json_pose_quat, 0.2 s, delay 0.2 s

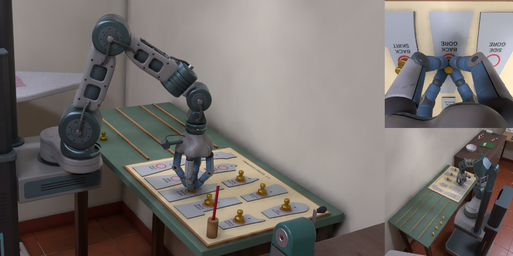R 341 -306 33, 0 0 -100, 71 70 0, 11, tips 0 -15 157, 15 0 157, 0 15 157, -15 0 157. Base. Camera -473 -1566 770, 50 79 -35, 86 -51 7
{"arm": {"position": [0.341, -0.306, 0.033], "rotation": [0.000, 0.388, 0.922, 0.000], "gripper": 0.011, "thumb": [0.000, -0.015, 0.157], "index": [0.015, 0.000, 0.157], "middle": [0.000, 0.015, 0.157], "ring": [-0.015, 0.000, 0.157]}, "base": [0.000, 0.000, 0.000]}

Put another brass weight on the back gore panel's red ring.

{"arm": {"gripper": 0.020, "thumb": [0.000, -0.020, 0.157], "index": [0.019, 0.000, 0.158], "middle": [0.000, 0.020, 0.157], "ring": [-0.020, 0.000, 0.158]}}
